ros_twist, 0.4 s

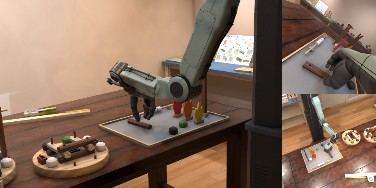R 600 -111 968, 0 0 -100, -10 -100 0, 31, tips 19 31 149, 31 82 150, 8 81 150, -13 48 80. Base. Camera -618 1059 1504, 70 -67 -25, -70 -71 -5

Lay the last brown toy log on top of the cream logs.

twist: {linear: {x: 0.000, y: 0.001, z: -0.039}, angular: {x: 0.00, y: 0.00, z: 0.14}}
gripper: {position: 0.031}
thumb: {thumb_x: 0.000, thumb_y: 0.000, thumb_z: 0.000}
index: {index_x: 0.000, index_y: 0.000, index_z: 0.000}
middle: {middle_x: 0.000, middle_y: 0.000, middle_z: 0.000}
ring: {ring_x: 0.000, ring_y: 0.000, ring_z: 0.000}
cmd_vel: {linear: {x: 0.000, y: 0.000}, angular: {z: 0.000}}
